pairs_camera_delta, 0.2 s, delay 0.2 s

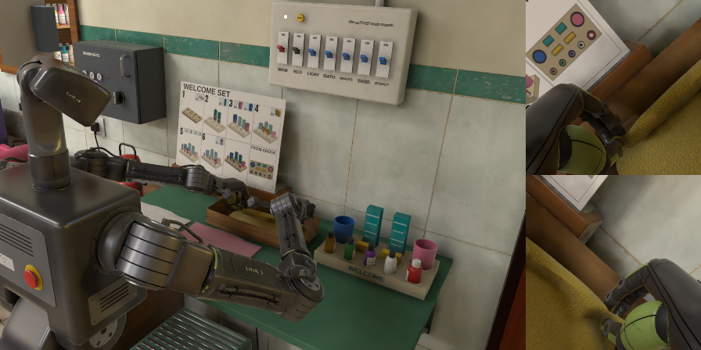R 102 153 1375, 12 72 68, 34 -67 66, 3, tips 15 40 123, 23 58 126, 5 58 125, -10 43 56, -22 42 51. L -73 104 1474, 20 75 63, -64 59 -49, 0, tips 17 -45 122, 23 -59 125, 6 -56 124, -10 -43 56, -22 -42 51. Base. Camera 1559, 4 -92 -39

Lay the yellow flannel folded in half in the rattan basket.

R: position x=+3 y=-5 z=+4 grip=-3 thumb thumb_x=+2 thumb_y=+16 thumb_z=-6 index index_x=-1 index_y=-9 index_z=-4 middle middle_x=+1 middle_y=-8 middle_z=-5 ring ring_x=+0 ring_y=-1 ring_z=+2 little little_x=+0 little_y=-1 little_z=+1 | L: position x=+4 y=-6 z=+4 thumb thumb_x=+1 thumb_y=-11 thumb_z=-5 index index_x=-1 index_y=+8 index_z=-3 middle middle_x=+0 middle_y=+5 middle_z=-3 ring ring_x=+0 ring_y=+1 ring_z=+2 little little_x=+0 little_y=+1 little_z=+1 | base forward=+0 left=+0 turn_left=+0.0
